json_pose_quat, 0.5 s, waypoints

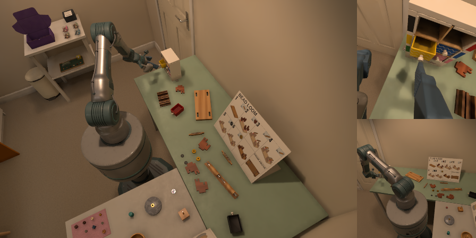R 647 283 99, 61 -31 -73, -45 -89 1, 90. Base. Camera -147 -691 1164, 39 41 -82, 61 -78 -10
{"arm": {"position": [0.647, 0.283, 0.099], "rotation": [0.087, 0.905, -0.213, 0.359], "gripper": 0.090}, "base": [0.000, 0.000, 0.000]}

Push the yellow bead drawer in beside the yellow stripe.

{"arm": {"position": [0.682, 0.268, 0.098], "rotation": [0.088, 0.903, -0.212, 0.362]}}
